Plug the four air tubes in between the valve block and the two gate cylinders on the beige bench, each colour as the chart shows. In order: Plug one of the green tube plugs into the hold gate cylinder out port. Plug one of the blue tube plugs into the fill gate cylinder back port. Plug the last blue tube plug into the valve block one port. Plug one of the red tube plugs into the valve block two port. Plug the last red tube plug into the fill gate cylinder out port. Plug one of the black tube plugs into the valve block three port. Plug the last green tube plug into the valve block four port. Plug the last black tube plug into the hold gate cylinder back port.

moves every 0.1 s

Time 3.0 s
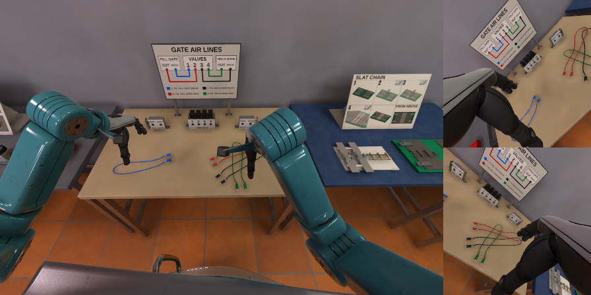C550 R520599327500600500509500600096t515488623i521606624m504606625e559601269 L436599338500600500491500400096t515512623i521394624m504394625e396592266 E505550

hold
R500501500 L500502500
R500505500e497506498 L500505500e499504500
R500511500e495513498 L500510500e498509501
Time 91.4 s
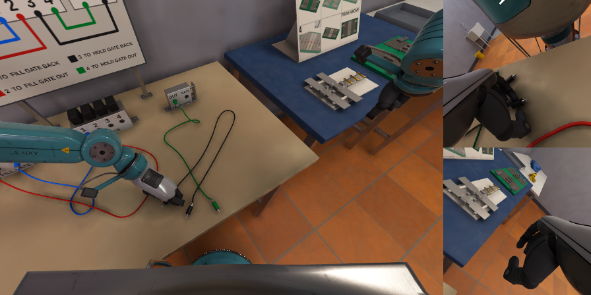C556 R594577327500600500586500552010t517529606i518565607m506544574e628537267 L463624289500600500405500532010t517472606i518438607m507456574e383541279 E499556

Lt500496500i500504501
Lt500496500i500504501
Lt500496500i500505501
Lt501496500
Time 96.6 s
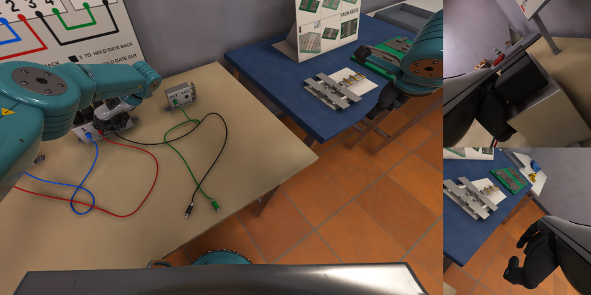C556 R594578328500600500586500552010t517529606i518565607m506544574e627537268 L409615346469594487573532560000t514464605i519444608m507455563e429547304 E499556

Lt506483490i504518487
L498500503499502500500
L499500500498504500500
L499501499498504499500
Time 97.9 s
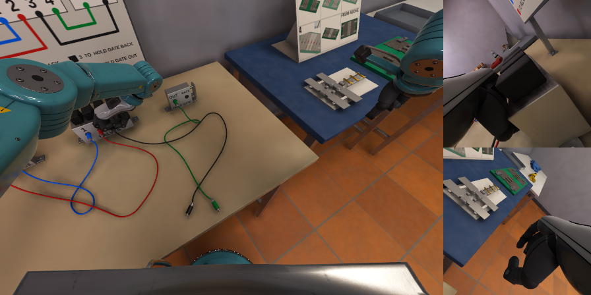C556 R594577328500600500586500552010t517529606i518565607m506544574e628537268 L409615346470594487576532556000t516464605i519444608m507455563e428546304 E499556

L496499503
L494500502
L495502502
L497503504
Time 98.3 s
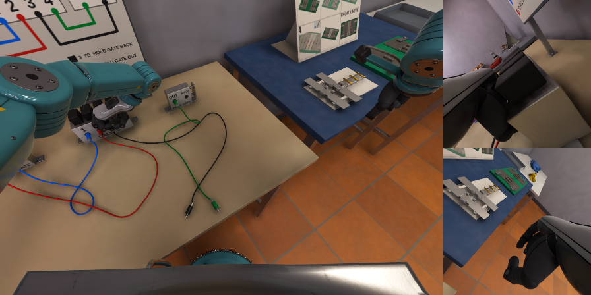C556 R594578328500600500586500552010t517529606i518565607m506544574e627537267 L408615346470594488577532556000t515464605i519444608m507455563e427546304 E499556

L499503505
L500502505t504483490
L499502505
L497501504
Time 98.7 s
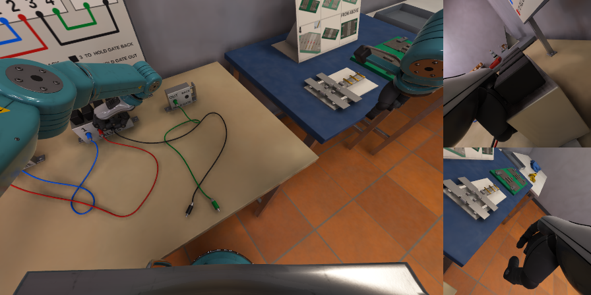C556 R594578328500600500586500552010t517529606i518565607m506544574e627537268 L409615347469595488577532556000t514463605i519444608m507455563e428546304 E499556

L497501503
L497501503
hold
hold
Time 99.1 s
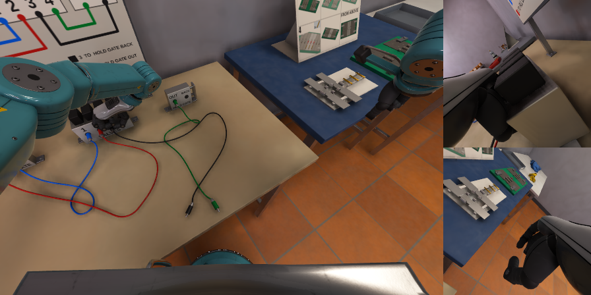C556 R594578328500600500586500552010t517529606i518565607m506544574e627537268 L408615346469595489577532556000t514463605i519444608m507455563e427546304 E499556

L501501499500499500500
L501501497499499500500
L501501498
hold
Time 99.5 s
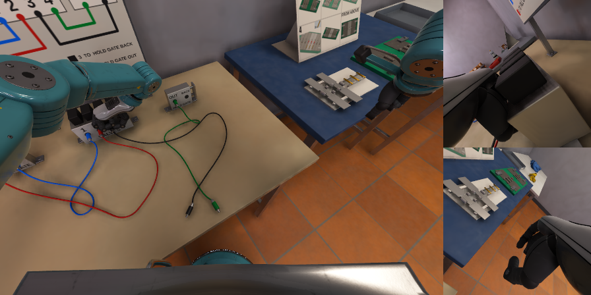C556 R594578328500600500586500552010t517529606i518565607m506544574e628537267 L409615345469594489577532556000t515464605i519444608m507455563e427545303 E499556

hold
hold
Lt502491495i502510494
L501501499500499501500t499500500i500501500
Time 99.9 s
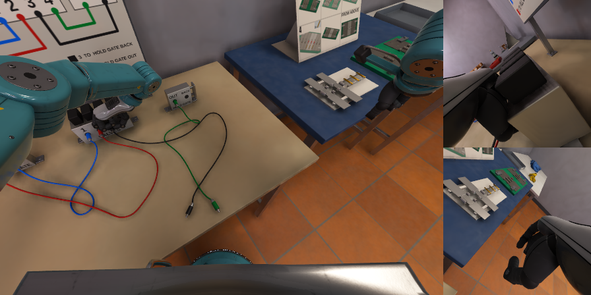C556 R594578328500600500586500552010t517529606i518565607m506544574e628537267 L409615345469594488577532556000t516464605i519444608m507455563e427545303 E499556

Lt500501500i500499500
Lt500502500i500499500
Lt500502500i500499499
L500500499t500503501i500498499
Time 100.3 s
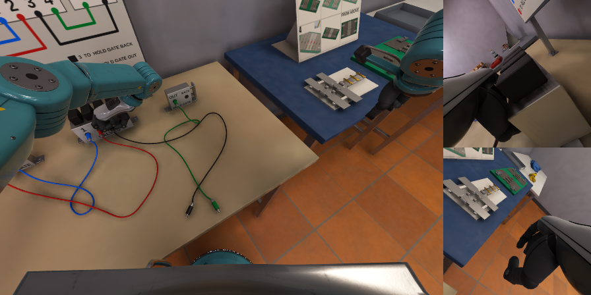C556 R594578328500600500586500552010t517529606i518565607m506544574e628537267 L409615345469594488576532556003t516467606i518442608m507455563e427546304 E499556

L501494499t500507500i499492499m500501504
L503486498499500499500t501508500i499491499m500501507
L506479493500501498500t501504500i499495500m500502508
L507476489502501496500t502500500m499500506
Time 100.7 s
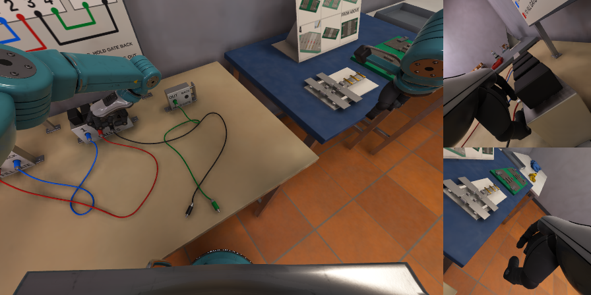C556 R594578328500600500586500552010t517529606i518565607m506544574e628537267 L411609343471595489577530556013t516474606i517434607m507457570e424540303 E499556

L506478487504501491500t501498501m499500504
L504483487506502486500m500499503
L503486487507502483500
L503488488507502482500t500499500
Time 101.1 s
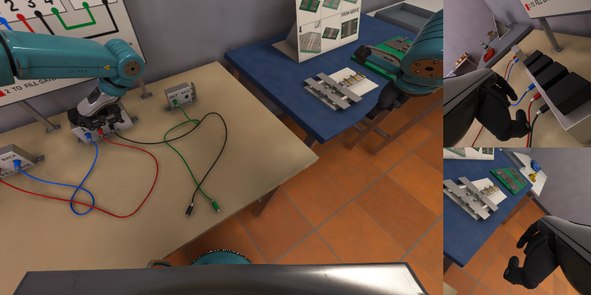C556 R594578328500600500586500552010t517529606i518565607m506544574e628537267 L414602338490600499583509555011t517472607i517434608m506456574e408529298 E499556

L503488488506502482500
L503488488506502483500
L503487488505502487500
L504488489503502491500
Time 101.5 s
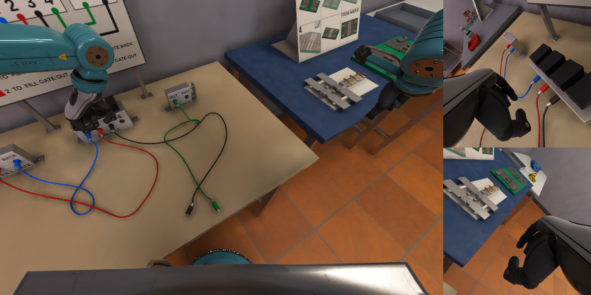C556 R594578328500600500586500552010t517529606i518565607m506544574e628537267 L416596333512599507584486552011t517471606i517434608m507456574e394524289 E499556

L503493493502501495500
hold
hold
hold
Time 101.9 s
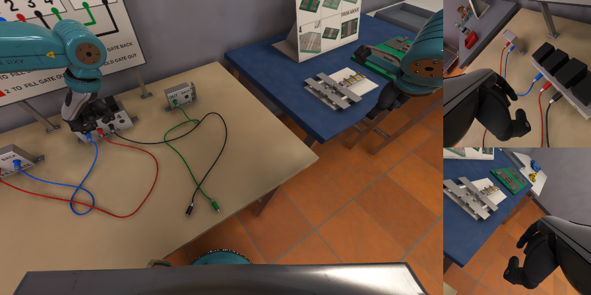C556 R594578328500600500586500552010t517529606i518565607m506544574e628537267 L417595332515599508584483551010t517471606i517434608m507456574e391523286 E499556

R492502501500494500500
R482504502500487500500
R472506504500480500500
R465507505500474500500
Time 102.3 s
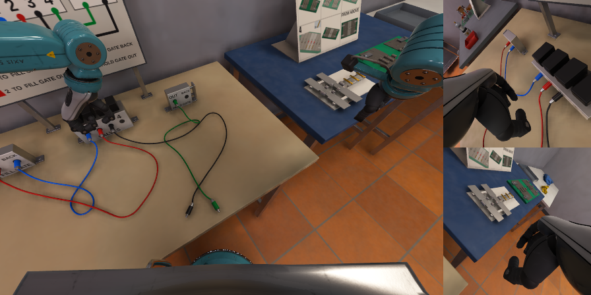C556 R585579329500600500572500569010t517529606i518565607m506544574e627538269 L417595332515599508584483551010t517471606i517434608m507456574e391523286 E499556

R461508505500471500500
R460508505500471500500
R461509505500471501500
R461509505500471501500e494502509
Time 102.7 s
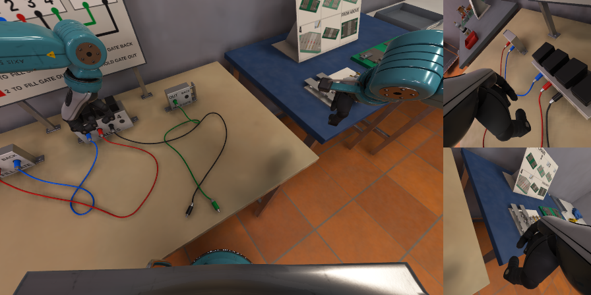C556 R568583331500600500536500593010t517529606i518565607m506544574e624540273 L417595332515599508584483551010t517471606i517434608m507456574e391523286 E499556

R461508505500471501500e493501510
R461507505500471501500e493503510
R461508505500471501500e490504512
R461509505500472500500 L500500500
